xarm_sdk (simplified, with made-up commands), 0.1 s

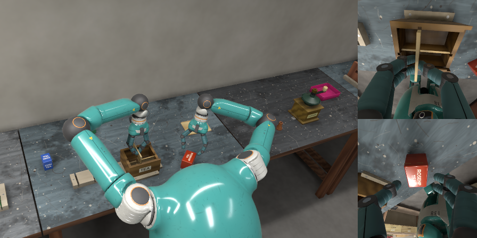R 378 -184 89, -25 28 -93, -73 -68 -1, 62, tips 0 -40 145, 12 39 147, -12 39 147. L 431 65 122, -18 6 -98, -2 -100 -5, 0, tips 0 8 145, 12 -9 147, -12 -9 146. Base. Camera -531 525 1227, 63 -43 -65, -46 -88 12
right.set_servo_cartesian([378.2, -183.7, 89.0, -179.5, 21.8, -46.9])
right.set_gripper_position(417)
right.move_thumb(0.0, -40.1, 145.4)
right.move_index(11.5, 38.8, 146.8)
right.move_middle(-11.5, 38.8, 146.6)
left.set_servo_cartesian([431.2, 64.8, 121.6, -176.9, 10.2, -0.7])
left.set_gripper_position(0)
left.move_thumb(0.0, 7.5, 144.8)
left.move_index(11.5, -8.7, 146.6)
left.move_middle(-11.5, -9.1, 145.8)
base.move(0.0, 0.0, 0.0)

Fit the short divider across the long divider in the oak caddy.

right.set_servo_cartesian([378.2, -183.7, 89.1, -179.5, 21.8, -46.9])
right.set_gripper_position(422)
right.move_index(11.5, 39.5, 146.8)
right.move_middle(-11.5, 39.4, 146.6)
left.set_servo_cartesian([430.7, 64.9, 109.4, -176.9, 10.1, -0.7])
left.set_gripper_position(2)
left.move_thumb(0.0, -17.2, 129.7)
left.move_index(11.5, 13.1, 135.7)
left.move_middle(-11.5, 9.7, 136.0)
